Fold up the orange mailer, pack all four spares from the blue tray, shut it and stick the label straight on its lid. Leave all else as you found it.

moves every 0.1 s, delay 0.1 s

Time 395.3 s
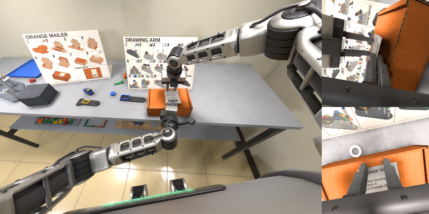C552 R512605364499597524600500503030e566520314 L513602340514520597500598479000e436592264 E492552

L500500500500500500508
hold
hold
L500500498
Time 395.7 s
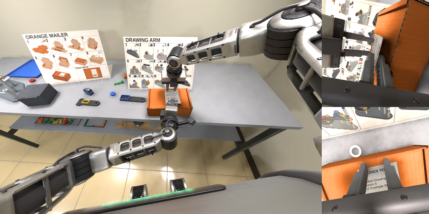C552 R512605364499597524600500503030e566520314 L513602339515520597500598480007e436592264 E492552

L498498489
L496496478
L496496472499500500500
L497499473496500500500
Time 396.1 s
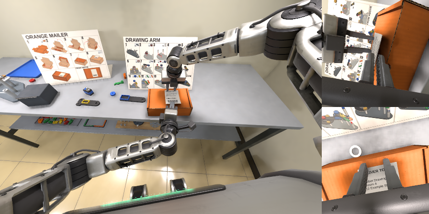C552 R512605364499597524600500503030e566520314 L512601333515520597500598479007e435593262 E492552

L501508483491500500500e500503495
L505517493485500499500e506501500
L508522500483500499500e510500502
L507524502483500500500
